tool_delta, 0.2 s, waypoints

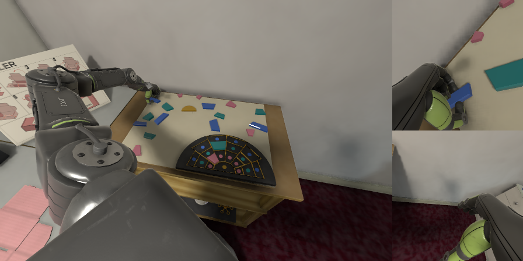R 496 280 134, 0 100 0, 70 0 72, 96, tips 15 -12 123, 21 106 124, 4 106 125, -13 107 122, -28 104 102. L -230 527 675, 0 100 0, -47 0 -88, 10, tips 17 -29 107, 18 -65 108, 6 -44 74, -10 -40 66, -21 -39 60. Base. Head 44 49. Camera 537, 0 75 66, 100 0 0

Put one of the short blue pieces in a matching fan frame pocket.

R500500500500500500500 L500500500500500500497t500500500i500504500m500500500r500500500l501500499 B500500500
